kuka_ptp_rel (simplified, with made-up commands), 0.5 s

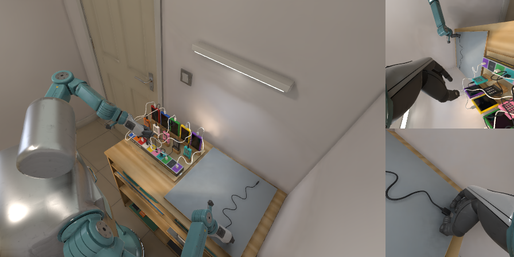R joints 35 52 -45 98 17 -86 109, 501 -416 818, 16 6 -99, 34 -94 0, 16, tips 17 25 106, 17 69 108, 6 43 74. L joints 110 61 -101 140 46 -43 -4, 458 121 1103, 78 2 -62, -2 100 0, 17, tips 15 -25 124, 15 -69 125, 6 -44 74. Torso joints 319. Base. Camera 131 -503 1843, 50 50 -71, 77 -63 9

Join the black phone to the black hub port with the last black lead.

R: PTP_REL {A1 0.27, A2 -1.38, A3 -0.48, A4 -2.75, A5 -0.60, A6 1.87, A7 -0.90}
R: GRIP(15.5)
R: SET_index({index_x 0.6, index_y -1.6, index_z -0.2})
L: PTP_REL {A1 -0.02, A2 -0.13, A3 -0.02, A4 -0.19, A5 0.05, A6 0.05, A7 -0.05}
L: GRIP(16.6)
